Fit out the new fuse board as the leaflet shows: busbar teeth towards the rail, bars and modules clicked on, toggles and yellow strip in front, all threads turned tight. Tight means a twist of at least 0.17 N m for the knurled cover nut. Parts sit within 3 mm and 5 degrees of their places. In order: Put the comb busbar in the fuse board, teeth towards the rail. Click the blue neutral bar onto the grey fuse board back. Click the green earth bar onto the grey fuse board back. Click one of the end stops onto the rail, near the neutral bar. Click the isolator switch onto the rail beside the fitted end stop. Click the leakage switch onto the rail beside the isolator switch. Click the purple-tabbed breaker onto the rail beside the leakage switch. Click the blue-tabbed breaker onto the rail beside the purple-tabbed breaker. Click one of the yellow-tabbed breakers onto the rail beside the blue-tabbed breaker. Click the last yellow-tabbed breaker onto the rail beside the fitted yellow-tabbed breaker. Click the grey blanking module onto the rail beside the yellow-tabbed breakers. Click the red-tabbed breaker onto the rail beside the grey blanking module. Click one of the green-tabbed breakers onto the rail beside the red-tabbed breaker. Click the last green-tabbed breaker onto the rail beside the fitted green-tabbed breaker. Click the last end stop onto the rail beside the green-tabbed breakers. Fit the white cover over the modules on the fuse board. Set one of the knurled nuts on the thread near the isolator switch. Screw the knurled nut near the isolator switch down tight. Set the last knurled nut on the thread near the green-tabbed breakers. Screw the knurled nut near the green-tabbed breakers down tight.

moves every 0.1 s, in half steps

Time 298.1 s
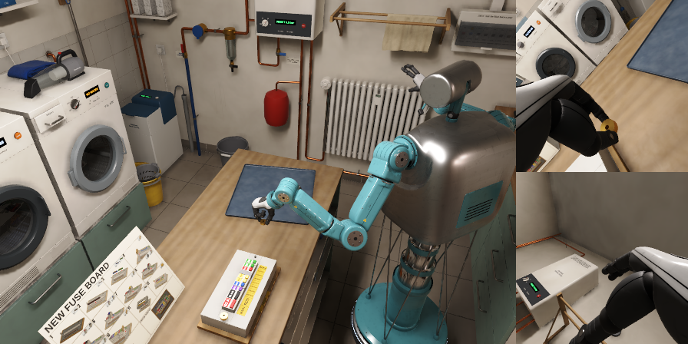C536 R676681685470522593461409509096t515488623i521606624m504606625e770712625 L501750515500600501588500452005t516469624i516438625m506460564e579741490

L467548398498480502500
L472546408498482502500
L478538425500486500500
L482530444500490500500
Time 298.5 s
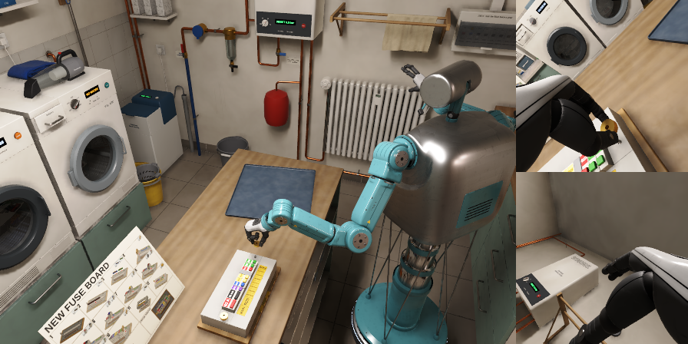C536 R676681685470522593461409509096t515488623i521606624m504606625e770712625 L496759497500600501593500462005t516469624i516438625m506460564e581740486

L489516471498494502500
hold
hold
hold
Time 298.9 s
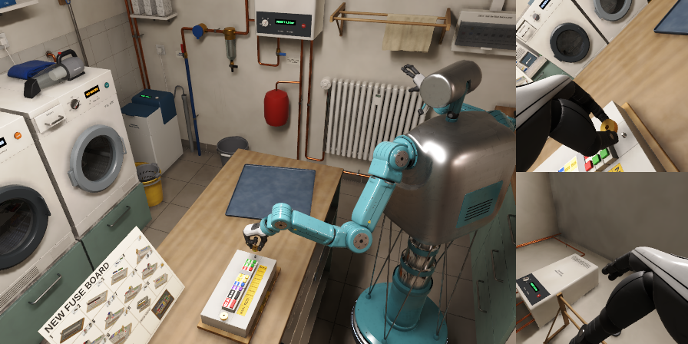C536 R676681685470522593461409509096t515488623i521606624m504606625e770712625 L495760495500600500593500464005t516469624i516438625m506460564e582740486

L500516500
L500532500
L500534502
L500524502
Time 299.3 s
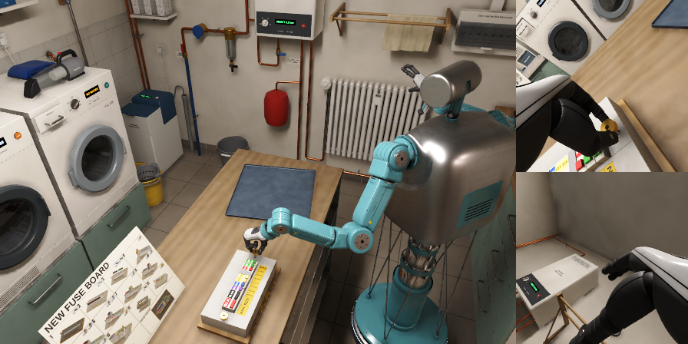C536 R676681685470522593461409509096t515488623i521606624m504606625e770712625 L495766495500600500593500464005t516469624i516438625m506460564e583742487

L500512500
L500504500
hold
hold
L500502500500498502500
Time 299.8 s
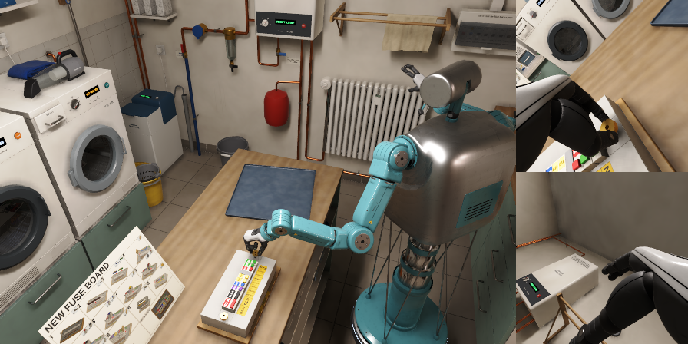C536 R676681685470522593461409509096t515488623i521606624m504606625e770712625 L495767495500600500593500464005t516469624i516438625m506460564e584742487

L500504500
L500508502
L498510500
L500508500
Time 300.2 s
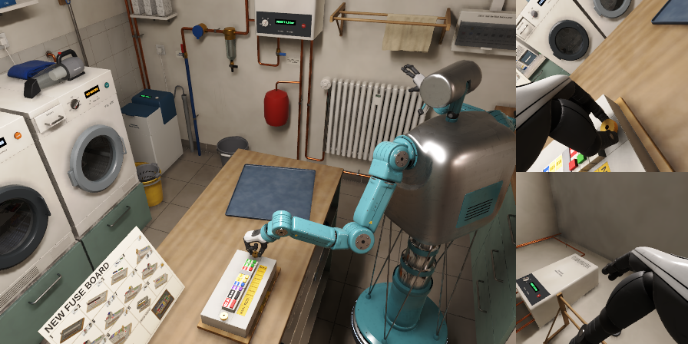C536 R676681685470522593461409509096t515488623i521606624m504606625e770712625 L495769495499600500594501465005t516469624i516438625m506460564e584743488

L500506500
hold
hold
Lt502478492i503523491
Lt500501500i500501500
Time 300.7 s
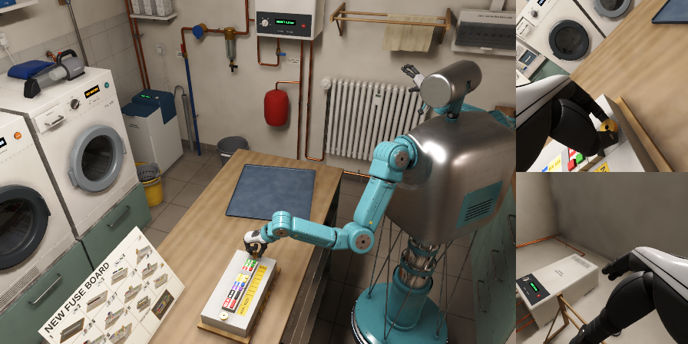C536 R676681685470522593461409509096t515488623i521606624m504606625e770712625 L495769495499600500594501465005t515469624i515438625m506460564e584743488

Li501499500
Lt500501500i501499500
Lt500501500i501499500
Lt500502500i500498500
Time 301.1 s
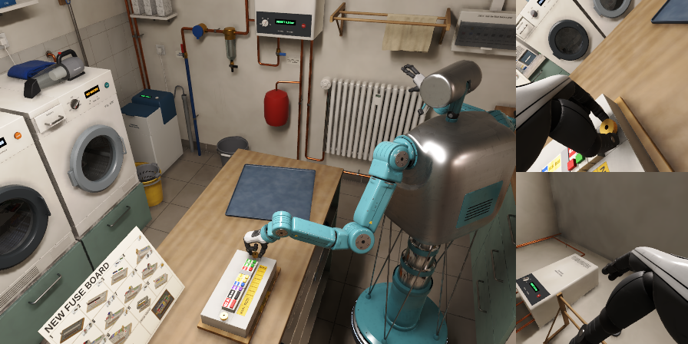C536 R676681685470522593461409509096t515488623i521606624m504606625e770712625 L495769495499600500594501465009t515472624i516435626m506460564e584743488

L500502500502500500500t500509500i500491500m500499504
Lt500509500i499489499m501499505
Lt500506500i499493500m501499506
Li499498500m501499505
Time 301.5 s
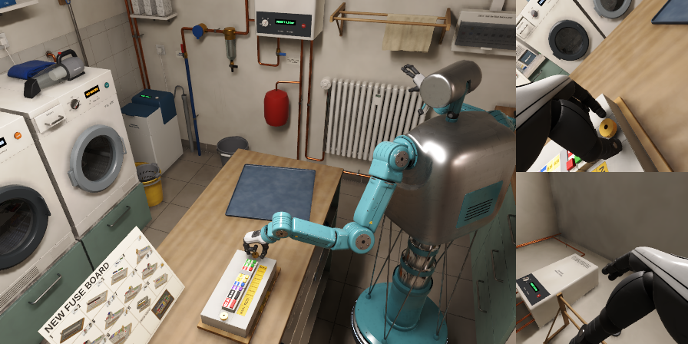C536 R676681685470522593461409509096t515488623i521606624m504606625e770712625 L495770495499600500594501465023t515480624i515425625m506459569e585743488

Lm500498505
Li500501500m500498504
hold
hold
Lm499503490
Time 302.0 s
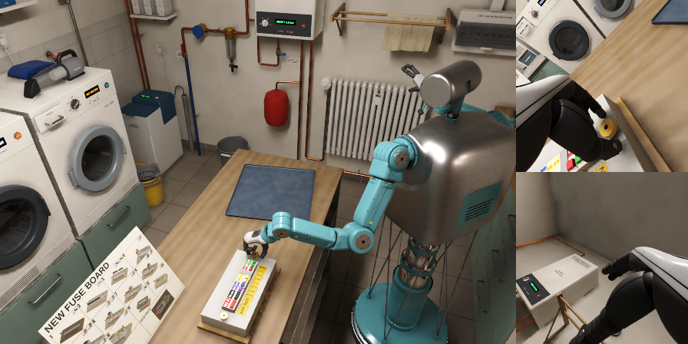C536 R676681685470522593461409509096t515488623i521606624m504606625e770712625 L495770495499600500594501465023t515480624i515426625m507457574e585743488

hold
Lm499502492
hold
hold
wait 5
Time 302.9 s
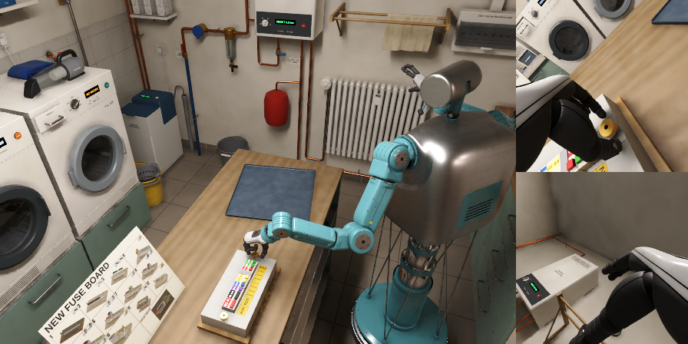C536 R676681685470522593461409509096t515488623i521606624m504606625e770712625 L495770495499600500594501465022t515480624i515426625m505460564e585743488

L505502489498500498500
L510504479498502498500
L513502489500502498500
L515500506
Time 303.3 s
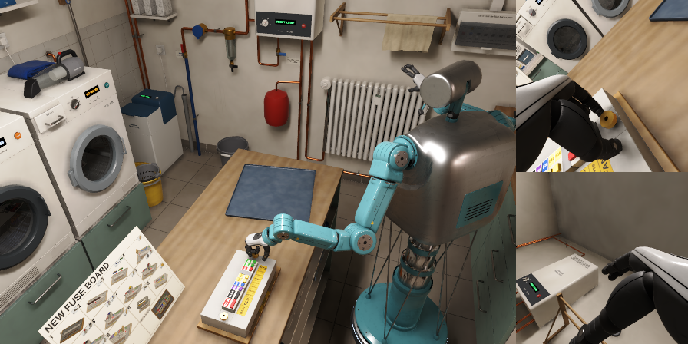C536 R676681685470522593461409509096t515488623i521606624m504606625e770712625 L497770493500600500593500464023t515480624i515425625m505460564e586743487

L516500516
L516502518
L519500512
L523500507
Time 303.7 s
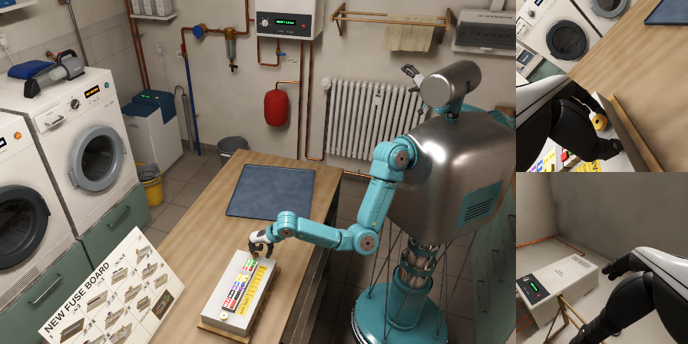C536 R676681685470522593461409509096t515488623i521606624m504606625e770712625 L500770496500600500593500464024t515480624i514421626m505460564e589744487

L525500497
L521502488
L516502480
L511500475
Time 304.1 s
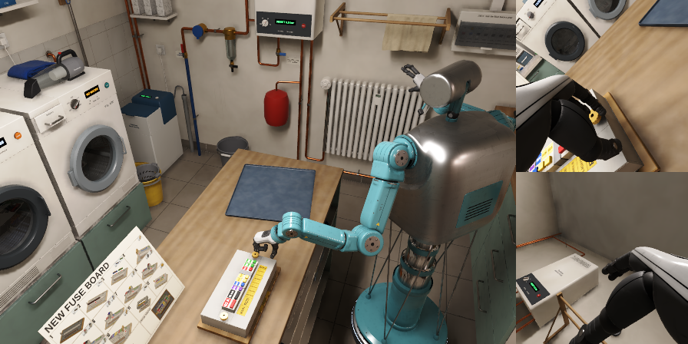C536 R676681686470522593461409509096t515488623i521606624m504606625e770712625 L504770495500600500593500463024t515480624i517422626m505460564e592745487

L501500470
L494502465
L484502464
L476502465
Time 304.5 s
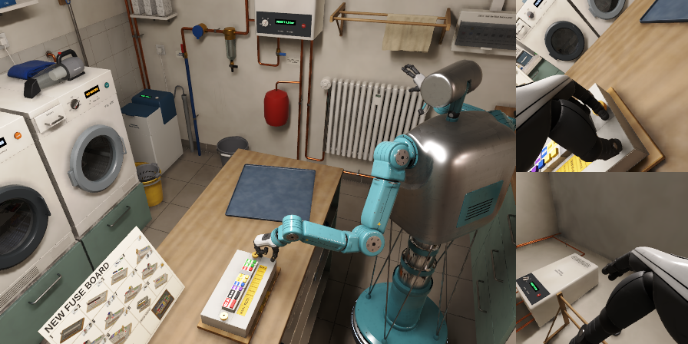C536 R677681686470522593461408509096t515488623i521606624m504606625e770712625 L503770490500600500593500463018t515480624i517433624m505460564e592744485

L469504485
L474504503
L478500514
L482500520
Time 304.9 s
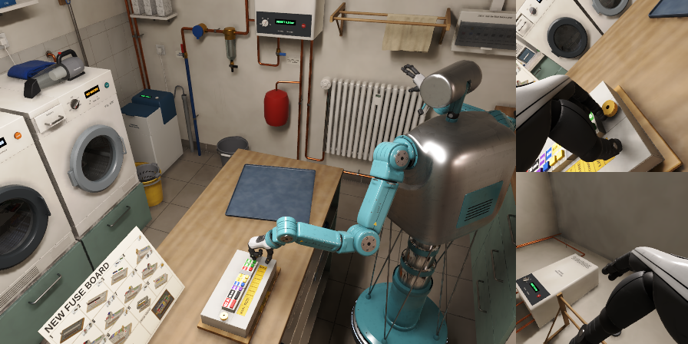C536 R676681685470522593461409509096t515488623i521606624m504606625e770712625 L499770489500600500593500464020t515480624i514430625m505460564e588743485

L489500525
L497500530
L507500529
L514500522
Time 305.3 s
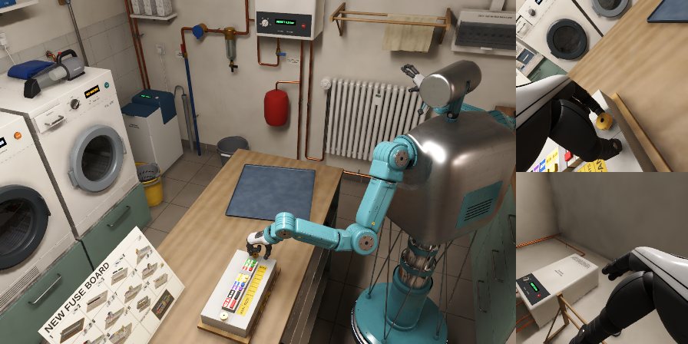C536 R676681685470522593461409509096t515488623i521606624m504606625e770712625 L498770495500600500593500464024t515480624i514422626m505460564e587743487

L521500512
L523500507
L522500498
L521502488
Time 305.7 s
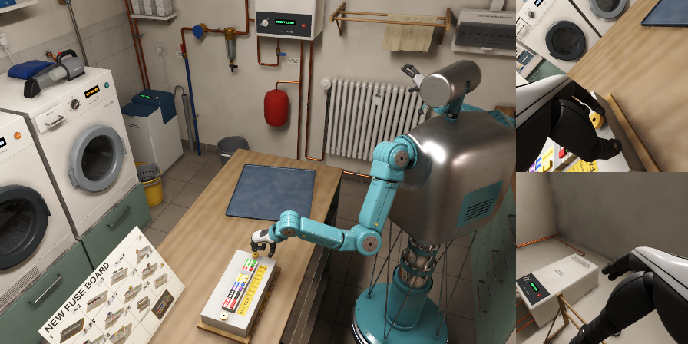C536 R676681686470522593461409509096t515488623i521606624m504606625e770712625 L502770496500600500593500464025t515480624i515421626m505460564e591745487

L516502480e512504499
L511500475
L501500470
L494502467
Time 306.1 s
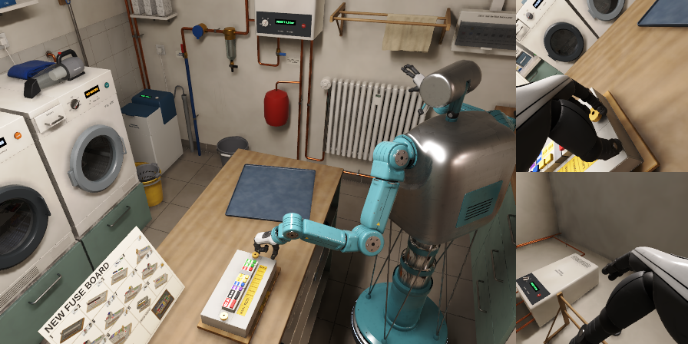C536 R676681686470522593461409509096t515488623i521606624m504606625e770712625 L504770494500600501592500462024t515480624i520421626m505460564e592745486

L484502464
L478502465
L471502469
L469502472
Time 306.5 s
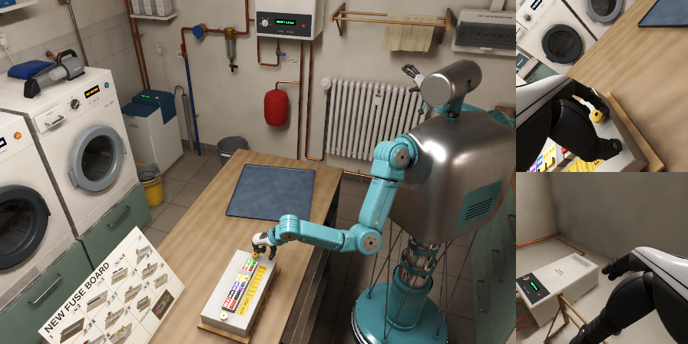C536 R677681686470522593461408509096t515488623i521606624m504606625e770712625 L502770494501600502592500460022t515480624i522427626m505460564e590744486

L468502478
L469502485
L477502491
L484502496
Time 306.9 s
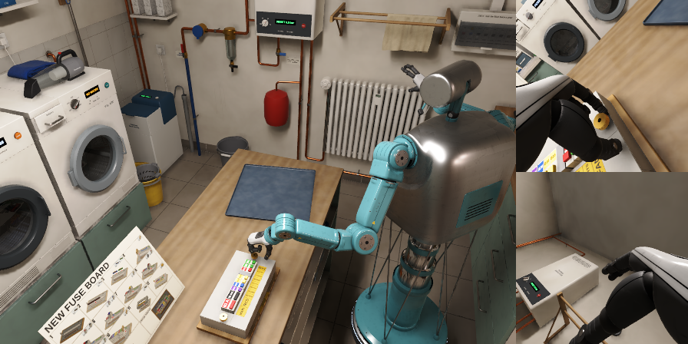C536 R676681686470522593461409509096t515488623i521606624m504606625e770712625 L498770494500600501593500462024t515480624i517422626m505460564e587743486

L500502504
L513500511
L521500510
L523500507
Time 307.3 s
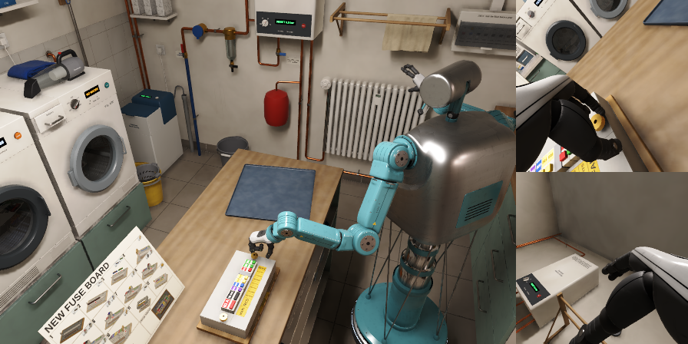C536 R676681685470522593461409509096t515488623i521606624m504606625e770712625 L500770496500600500593500464024t515480624i515421626m505460564e589744487

L523500496
L519502488
L514500483
L508500479
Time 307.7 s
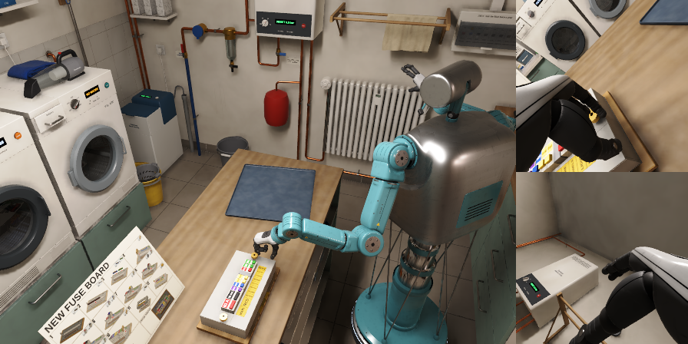C536 R676681686470522593461409509096t515488623i521606624m504606625e770712625 L504770494500600500593500464022t515480624i516426626m505460564e592745486

L501500476
L493500475
L484500478
L478502483
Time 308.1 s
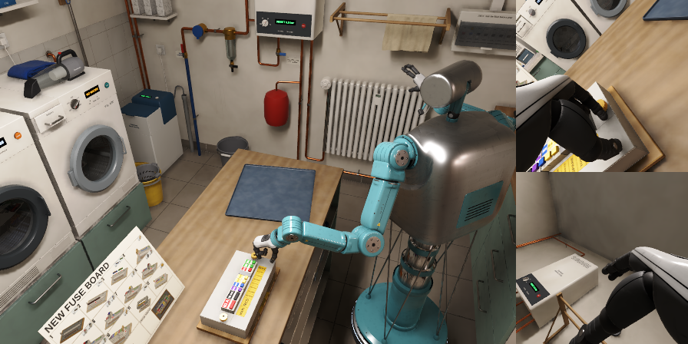C536 R676681685470522593461409509096t515488623i521606624m504606625e770712625 L503770490500600500593500464019t515480624i516433625m505460564e592744485

L475502493
L474502503
L474502513
L478502522
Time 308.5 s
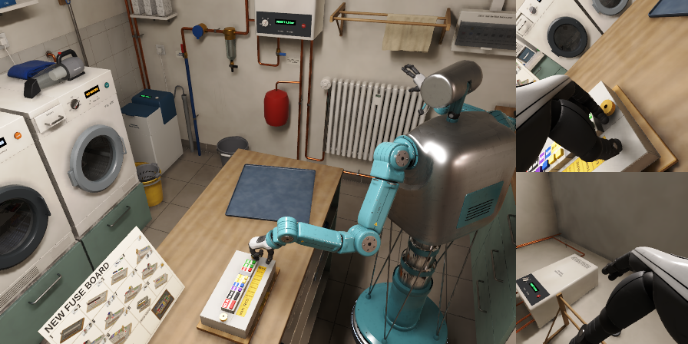C536 R676680685470522593461408509096t515488623i521606624m504606625e770712625 L499770489501600500594499465015t515480624i516441623m505460564e588743485

L485502529
L488500535
L490500535
hold
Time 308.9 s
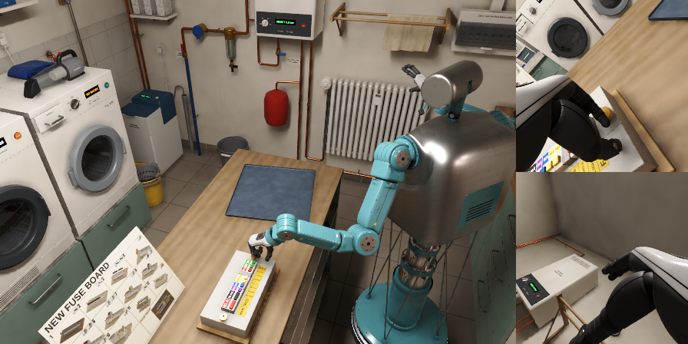C536 R677681685470522593461408509096t515488623i521606624m504606625e770712625 L499769492500600500594500465011t515480624i517448620m505460564e587743486

hold
hold
hold
L494506515
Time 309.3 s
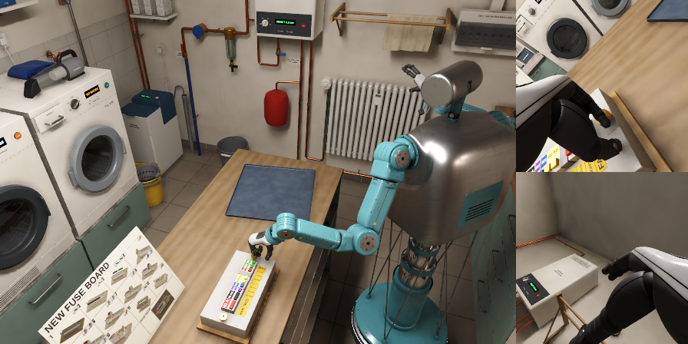C536 R677681685470522593461408509096t515488623i521606624m504606625e770712625 L499769493500600500594499465011t515480624i517448620m505460564e587743486

L502506522
L508504521
L511504509
L514502498
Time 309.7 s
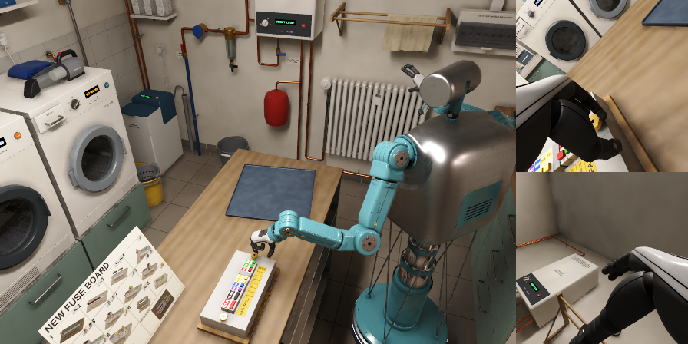C536 R676681685470522593461409509096t515488623i521606624m504606625e770712625 L501770496500600500593500464021t515480624i515428625m505460564e590745487

L517500490
L516500484
L510500481
L500500478
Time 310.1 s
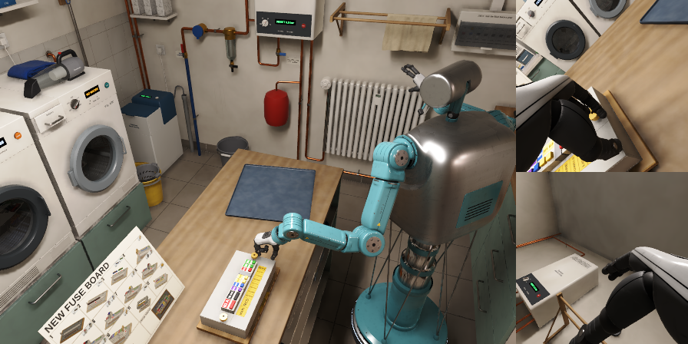C536 R676681686470522593461409509096t515488623i521606624m504606625e770712625 L504770493500600500593500464021t515480624i516427625m505460564e593745486

L493500475
L486502478
L480502484
L475502491
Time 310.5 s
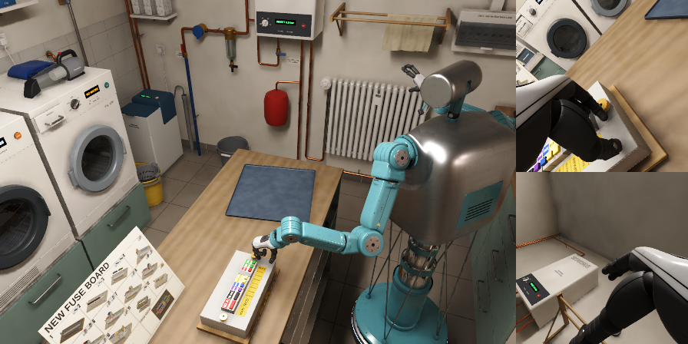C536 R676681685470522593461409509096t515488623i521606624m504606625e770712625 L502770489500600500593500464018t515480624i516433624m505460564e591743484

L474502501
L477502512
L480502520
L483502528
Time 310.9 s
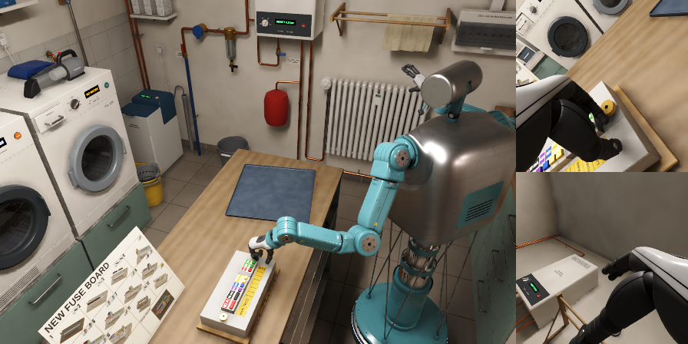C536 R676680685470522593461408509096t515488623i521606624m504606625e770712625 L499770489500600499594499465015t515480624i516441623m505460564e588742484

L488502537
L495502542
L503500547e502512518
L506504535
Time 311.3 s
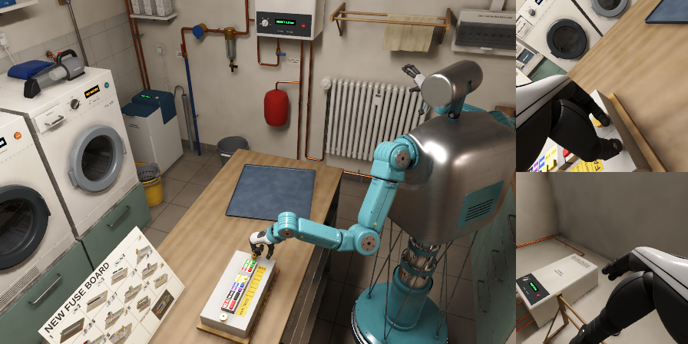C536 R677681686470522593461409509096t515488623i521606624m504606625e770712625 L500770496500600500593500464014t515480624i517442622m505460564e588744486

L508506515
L516504498
L521500492
L515498488
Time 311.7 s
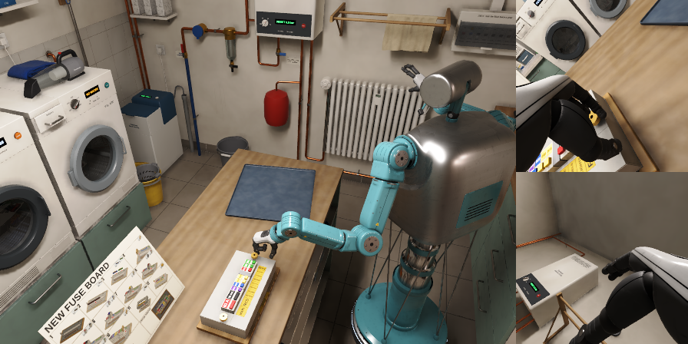C536 R676681685470522593461409509096t515488623i521606624m504606625e770712625 L503770495500600500593500464022t515480624i515427625m505460564e592745487

L510500483
L502502478
L497502475
L488502477
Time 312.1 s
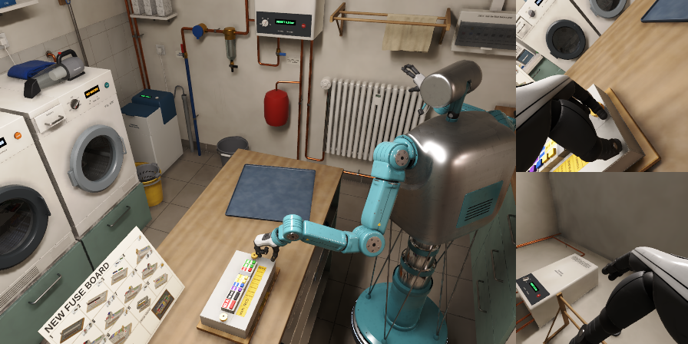C536 R676681685470522593461409509096t515488623i521606624m504606625e770712625 L504770491500600500593500464020t515480624i516430625m505460564e593745485

L480502482
L475502489
L474502499
L475502509
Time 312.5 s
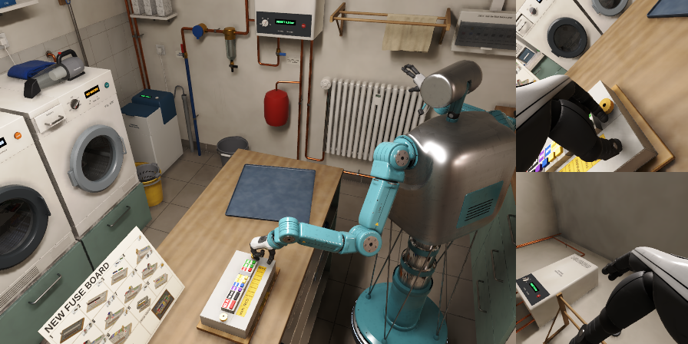C536 R676681685470522593461409509096t515488623i521606624m504606625e770712625 L500770488500600500593500464017t515480624i516437624m505460564e589743484

L478502518
L483502526
L486502535
L493500542
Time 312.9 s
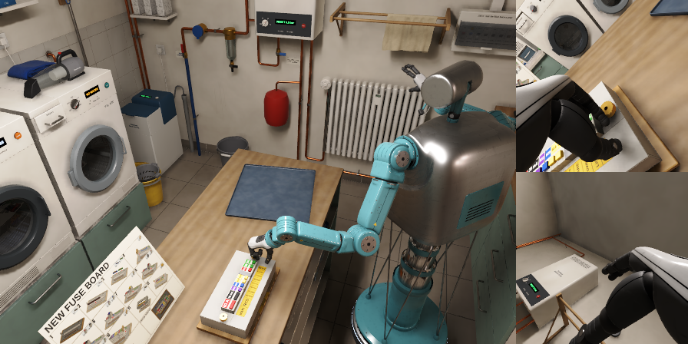C536 R676680684470522593461408509096t515488623i521606624m504606625e770712625 L499770490500600499594499466012t515480624i517446621m505460564e588743485

L499500544
L506504535
L508506521
L501502508
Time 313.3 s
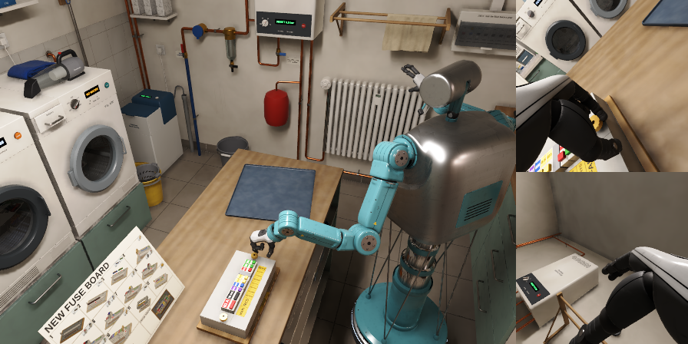C536 R676681686470522593461409509096t515488623i521606624m504606625e770712625 L501770497500600500593500464020t515480624i515429625m505460564e589744487

L495498508
L495488506
L496482502500494500500
L479484492500464500500
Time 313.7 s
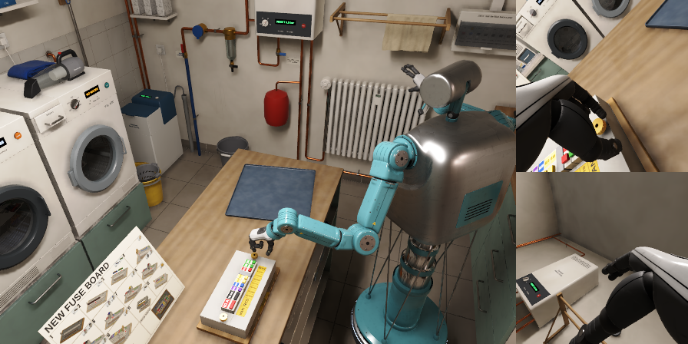C536 R676681685470522593461409509096t515488623i521606624m504606625e770712625 L499768497500600500595500469022t515480624i515427625m505460564e588744487

L461492486500434500500
L469500491500424500500
L488506497498432500500
L500514500498458502500
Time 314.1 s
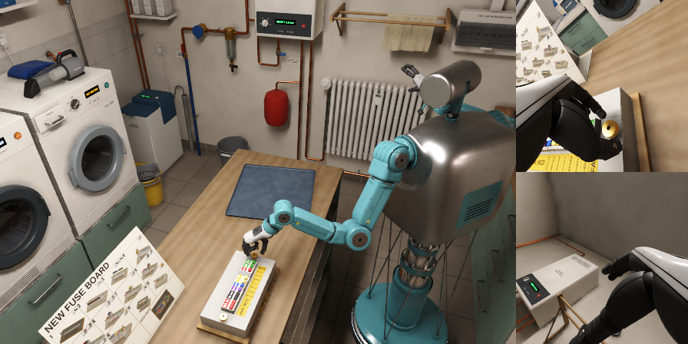C536 R676681685470522593461409509096t515488623i521606624m504606625e770712625 L494768495501600500598499518022t515480624i515427625m505460564e584747495

L502520500
L500514500500498500500
L500506500
hold
hold
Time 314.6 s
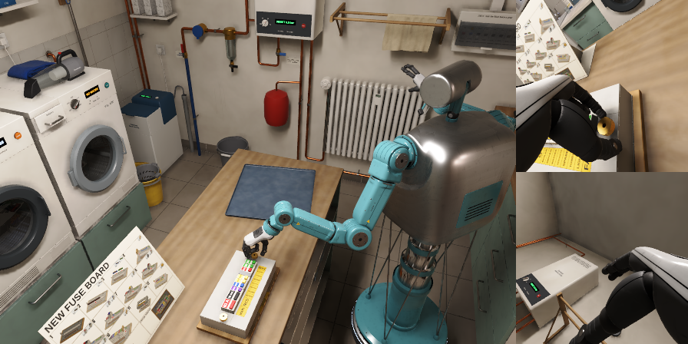C536 R676681685470522593461409509096t515488623i521606624m504606625e770712625 L495770495500600500598500521022t515480624i515427625m505460564e585748497

L494502497t500496500i500505500m501497510
L491502493
Lt500496500i500505500
L498500498500500502500t500496500i500505500
